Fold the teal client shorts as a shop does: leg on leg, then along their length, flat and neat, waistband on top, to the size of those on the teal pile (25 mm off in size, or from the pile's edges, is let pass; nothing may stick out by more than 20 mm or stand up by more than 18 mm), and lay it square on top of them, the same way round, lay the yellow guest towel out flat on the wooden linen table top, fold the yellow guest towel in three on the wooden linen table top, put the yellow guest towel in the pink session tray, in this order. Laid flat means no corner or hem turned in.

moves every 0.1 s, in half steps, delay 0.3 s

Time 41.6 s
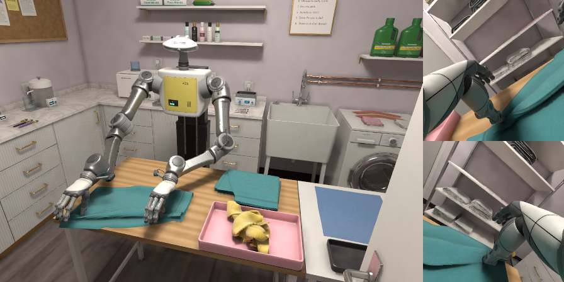C523 R370668459488588455478453414090t510498634i525604636m506605635r489605631e380619591 L449668459488588455522547586090t510502634i525395635m506396636r489395631e520637570

hold
R500494510
R500494512
R500494510 L500498502
hold
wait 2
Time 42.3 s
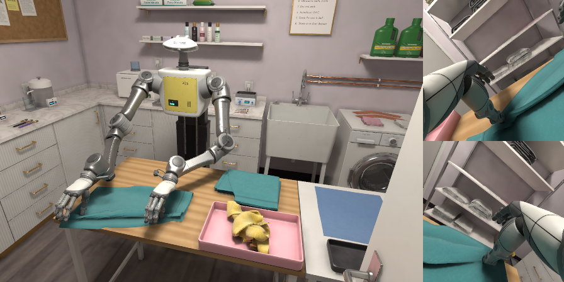C523 R370668460488588454478453415090t510498634i525604636m506605635r489605631e378620592 L449668459488588455522547586090t510502634i525395635m506396636r489395631e520637570

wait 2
B505500500
B515500500
B526500500
L499504496500500498500 B529500500
B524500500
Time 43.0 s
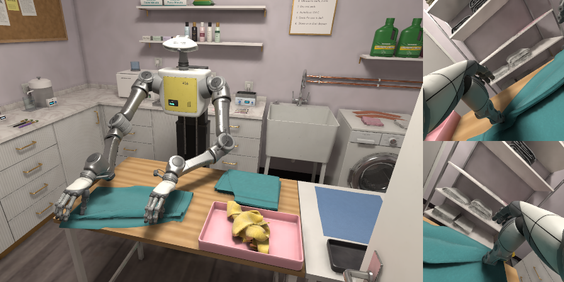C523 R369666458488588454478452415090t510498634i525604636m506605635r489605631e377620589 L448667458488588454522547585090t510502634i525395635m506396636r489395631e519637567

B513500500
hold
hold
hold
hold
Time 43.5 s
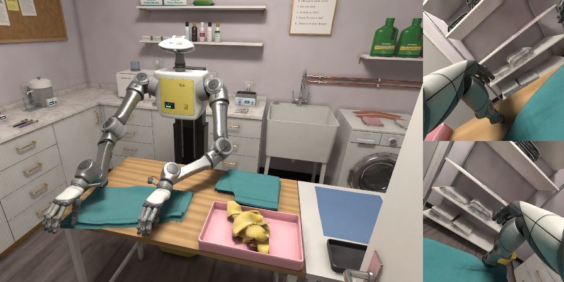C523 R366669447488588455478453414090t510498634i525604636m506605635r489605631e374620580 L445669446489589455522547586090t510502634i525395635m506396636r489395631e517637558

hold
hold
hold
hold
hold
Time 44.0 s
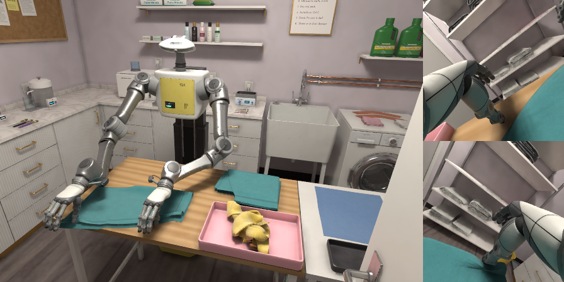C523 R367668448488588455478453414090t510498634i525604636m506605635r489605631e375620580 L446668447489588455522547586090t510502634i525395635m506396636r489395631e517637558

hold
R501494504m500499500 L500496502t500499500i500502500
R501484506t501504500i500497500m500496500r500496500 L499486504t501496500i500506500m500503500r500504500
R501474508t501507500i500493500m500492500r500493500 L501476506502500500500t501492500i500509500m500507499r500507500
R500462510502500498500t502510500i500491500m500490500r500490500 L501462506t502490500i500510500m500510499r500510500
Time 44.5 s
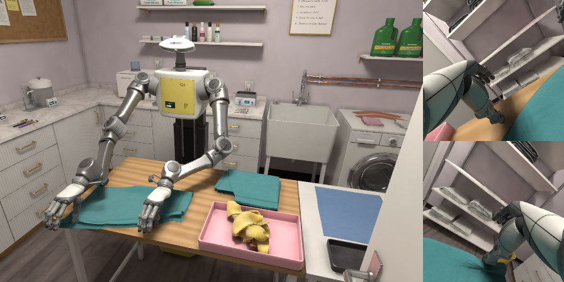C523 R367667448488588454478453414090t510498634i525604636m506604635r489605631e375620580 L446668448489588454522547585090t510502634i525396635m506396636r489395631e517637558

R502452511504500499500t502510500i500490500m500489500r500489500 L502452509504500499500t502490500i500510500m500511500r500510500
R502450511506498499500t502511500i500489500m500490500r500489500 L504450511506498499500t501495500m500511500r500511500
R502458513508496499500t501504500i500496500m500495500r500495500 L501456514508496499500t501496500i500506500m500505500r500505500
R501466514510490500500t501504500i500496500m500496500r500496500 L499466518510490500500t501496500m500504500r500504500
R499472518512484500500t500503500m500499500 L494474523512484500500t500499500i500501500m500500501
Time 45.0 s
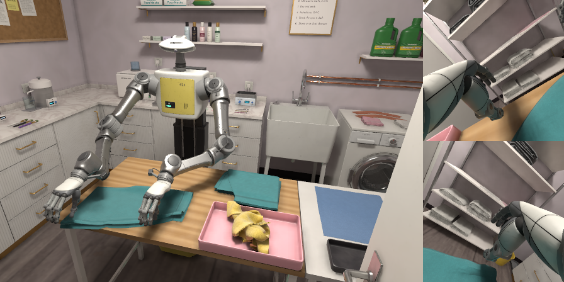C523 R367659449489589456478455414067t512509634i525593636m506592635r489593631e368619581 L446660449489589457522545587066t512490634i525409635m506408635r489407631e519635556

R496476520514482501500t500511499i499494499m500497499 L487478528514482501500t500493500i499504500m500503500
R494480523514482499500t500501500i500499500m500499500 L482478533514482501500t500499500i500501500m500501500
R491482527514482499500 L475480538514482499500t500496500i500502500e461490491
R489482528514480501500m500501501 L472482542514480499500t500501500i500498500e457490492
R486482530514480501500 L465484546514482499500
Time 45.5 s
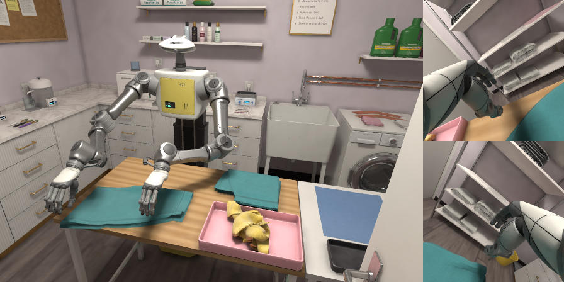C523 R366652453493593465489464407051t513519633i524585635m506586635r489587631e359613582 L445653454493593465511536593055t513485634i525414635m506413635r489412631e517632554

R486484534516482501500 L458484549514482501500
R483486536516482501500 L453488554514482501500
R481486537514482501500 L448488560514482501500
R479488539514482499500e472464509 L444488563514482499500
R478490543514482499500e472464509 L439490566514482499500
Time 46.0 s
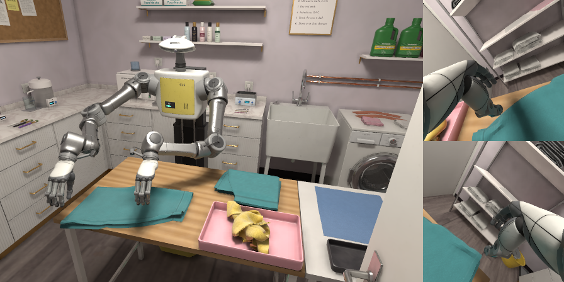C523 R363649461497597476505476403055t513515634i525587636m506587636r489587631e348605585 L436649466497597477495523597055t513485634i525413635m506414635r489412631e507631554

R476490544514482501500 L434492571514482499500
R475492546514482501500 L429492574514482501500
R475492548514482501500 L429494576512482500500
R475494546514484501500 L434496573512484500500e423484520
R480496541512486500500 L441496566512486500500e434482518
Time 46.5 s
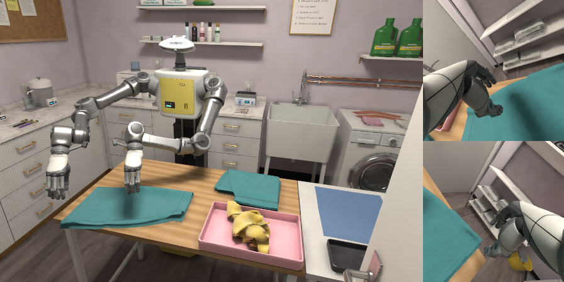C523 R357647472500599488522488403055t513515634i525587636m506587636r489587631e338596589 L420647484500599489479511597056t513485634i525413635m506414635r489412631e488631556

R484496534510488500500 L451496556510488500500e449478511
R487496526508492499500 L464496542506492499500e467474500
R492496519506496501500 L476498528504496501500e483476493
R498498512502498500500 L489498516504498501500e491484494
hold
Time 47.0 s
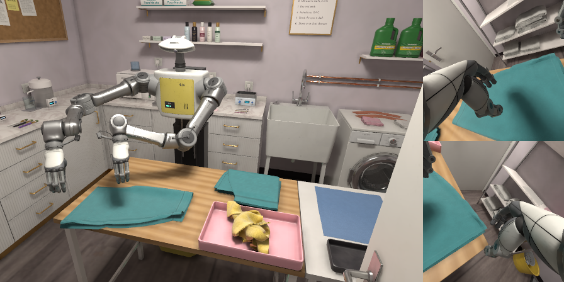C523 R350646482500600498534498406055t513515634i525587636m506587636r489587631e331592594 L403646501500600498466502594056t513485634i525413635m506414635r489412631e471628562

hold
hold
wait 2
R506498499
L504498501
R504498499
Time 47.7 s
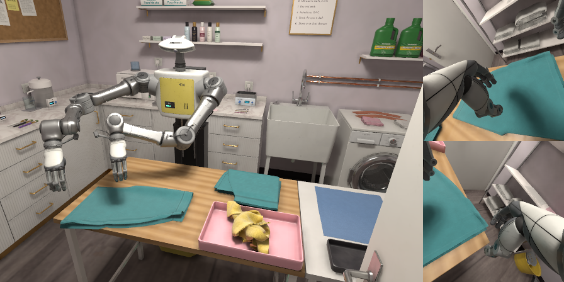C523 R349646484500600500536499407055t513515634i525587636m506587636r489587631e330592595 L401646503500600500464500593056t513485634i525413635m506414635r489412631e469625561

hold
hold
hold
B500497500
B498490500
B497481501
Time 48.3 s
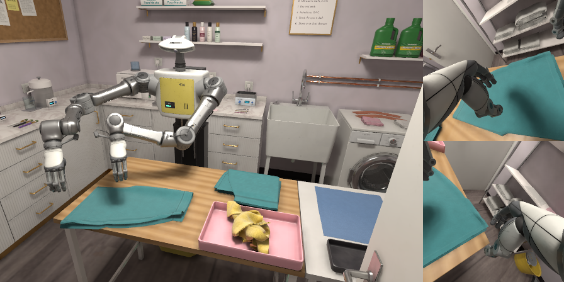C523 R350647483500600500536500407055t513515634i525587636m506587636r489587631e331592594 L401646503500600500464500593056t513485634i525413635m506414635r489412631e469625561

R497498506500500500500 B495472501
B494463500
B493455500
B492449501
B490444501
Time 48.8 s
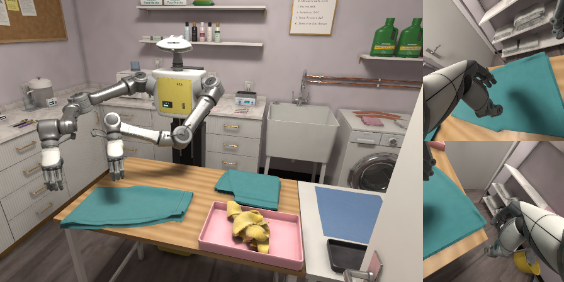C523 R342646487500600500536500407055t513515634i525587636m506587636r489587631e320592599 L393646507500600501464499593056t513485634i525413635m506414635r489412631e459625566

B490439501
R503496505 B490435501
B489434501
B488433501
B489433501
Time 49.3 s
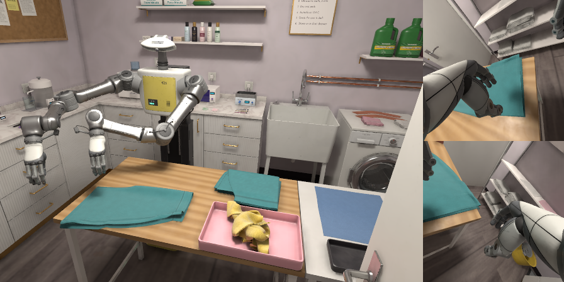C523 R316646499500600500536500407055t513515634i525587636m506587636r489587631e292592611 L367646519500600500464500593056t513485634i525413635m506414635r489412631e431625578

B490435501
B490439501
B490444501
B492449501
B493456501
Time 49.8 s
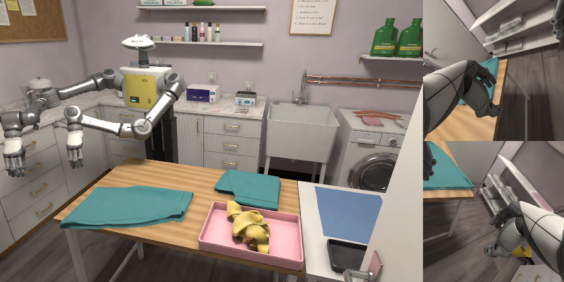C523 R284647513500600500536500407055t513515634i525587636m506587636r489587631e261592625 L335646533500600500464500593056t513485634i525413635m506414635r489412631e400625592

B494464501
B495472500
B497480500
B498490500
hold
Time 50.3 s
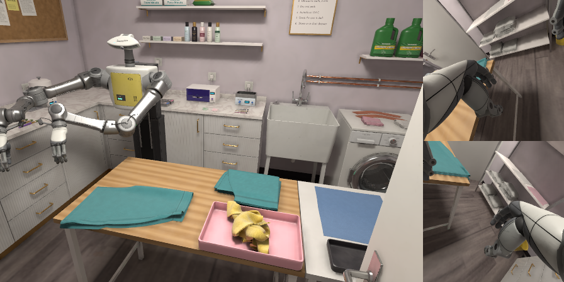C523 R263647522500600500537500407055t513515634i525587636m506587636r489587631e241592633 L313646543500600500463500593056t513485634i525413635m506414635r489412631e380625601

hold
hold
hold
hold
hold
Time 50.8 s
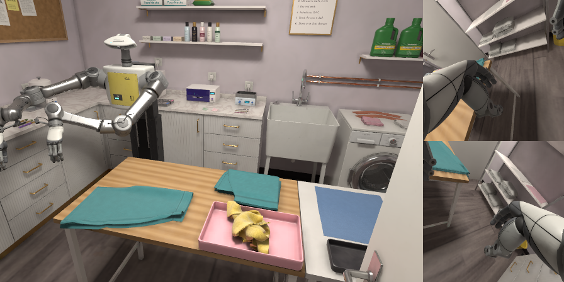C523 R260646524500600500537500407055t513515634i525587636m506587636r489587631e239592634 L311646544500600500463500593056t513485634i525413635m506414635r489412631e378625602

hold
hold
hold
B502497505
B504492514
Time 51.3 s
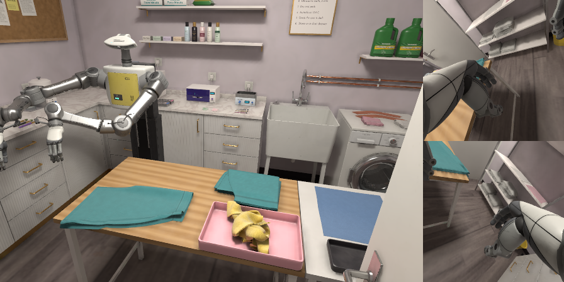C523 R259647524500600500537500407055t513515634i525587636m506587636r489587631e239592634 L310646544500600500463500593056t513485634i525413635m506414635r489412631e377625602

B507487525
B510482534
B514477543
B516472552
B519468560
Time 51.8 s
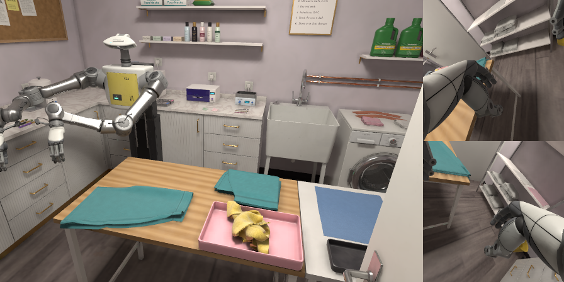C523 R263646519500600500540500408055t513515634i525587636m506587636r489587631e239592629 L313646541500600500460500592056t513485634i525413635m506414635r489412631e378625602

B521465566
B523463571
B524461576
B526459580
B527457583
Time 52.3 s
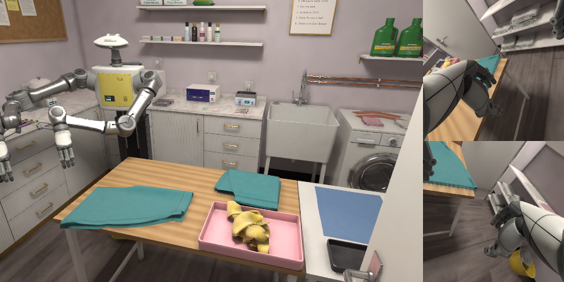C523 R289647494500600500559500420055t513515634i525587636m506587636r489587631e242592592 L333646527500600500441500580056t513485634i525413635m506414635r489412631e384625601

B527456584
B527456583
B526458581
B526459579
B524461576
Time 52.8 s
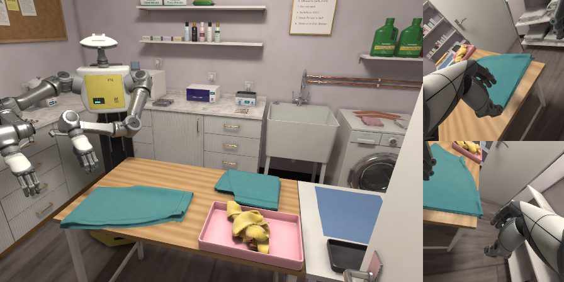C523 R332647471500600500581500441055t513515634i525587636m506587636r489587631e258592550 L364647515500600501420500559056t513485634i525413635m506414635r489412631e391625601

B523463571
B520466565
B518469558
B515474550
B513478541
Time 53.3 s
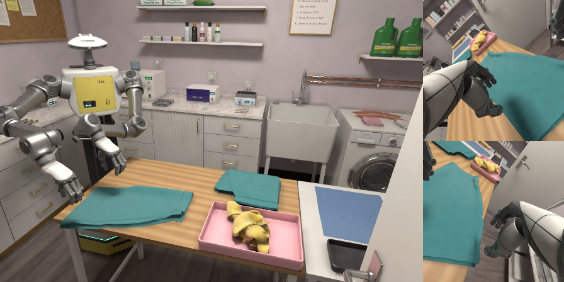C523 R376647462500600500594500465055t513515634i525587636m506587636r489587631e283592518 L395646513500600500406500535056t513485634i525413635m506414635r489412631e397625603

B510483532
B507488523
B504493513
hold
hold
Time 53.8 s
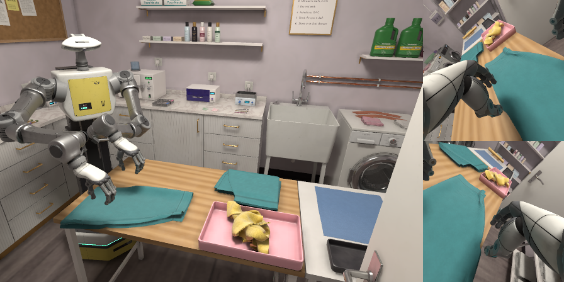C523 R402647462500600500598500480055t513515634i525587636m506587636r489587631e299592504 L412647516500600500402500520056t513485634i525413635m506414635r489412631e400625604

hold
hold
hold
hold
hold
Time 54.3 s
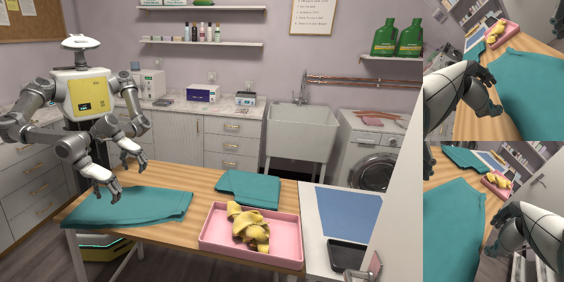C523 R404646463500600500598500482055t513515634i525587636m506587636r489587631e299592504 L414646516500600500402500518056t513485634i525413635m506414635r489412631e400625604

hold
R499508506 L499508504
R499520506 L499522504
R499534508 L499534504498500498500e505506507
R501542508498500498500 L501542504e513504508
R500546510 L501548504e508508510
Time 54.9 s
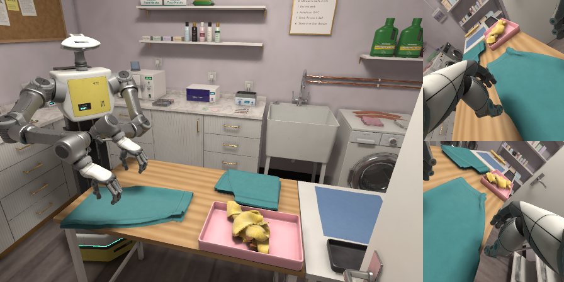C523 R404648463500600500598500482055t513515634i525587636m506587636r489587631e299593504 L414648516500600500402500519056t513485634i525413635m506414635r489412631e400626605

R498548510 L501548504500500498500e499512508
R499544508498500498500 L499546504e493514507
R499544508 L499544504498500498500e493514507
R500538510 L499538504
R501526508 L499526504
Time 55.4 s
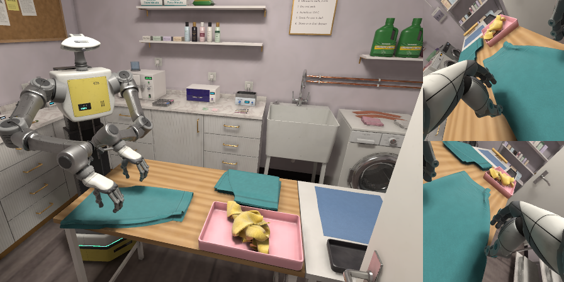C523 R404660464501600500598499482055t513515634i525587636m506587636r489587631e299600506 L414660516502600500402502519056t513485634i525413635m506414635r489412631e401629608

R499512506 L499512504
L499504504
hold
hold
R500504502 L502504502
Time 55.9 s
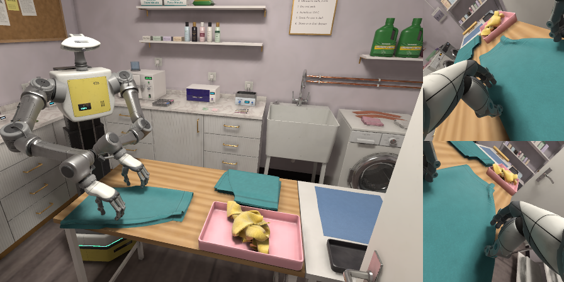C523 R404668465502600499598498482055t513515634i525587636m506587636r489587631e300603507 L414667516503600500402503518056t513485634i525413635m506414635r489412631e400631609

R500512502500500498500 L502512502
R499518504 L500518502
R501518504 L499518504
R501518504 L499518504
R499514504 L502514502
